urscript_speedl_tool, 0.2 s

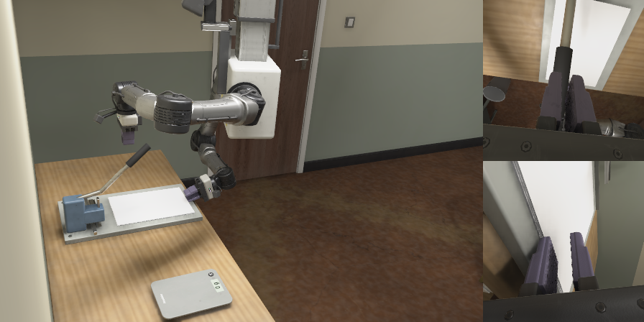R -150 983 1693, -87 32 -38, -29 -95 -13, 18. L -349 678 1525, 0 100 0, -40 0 92, 9. Base. Camera 1877, 3 43 90, 100 -7 0

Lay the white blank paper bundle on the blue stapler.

speedl(in_tool([0.000, 0.013, 0.037, 0.00, 0.00, 0.00]), a=5) # right
rq_move(207) # right
speedl(in_tool([0.000, 0.000, 0.000, 0.00, 0.00, 0.00]), a=5) # left
rq_move(230) # left
set_base([0.000, 0.000, 0.00])
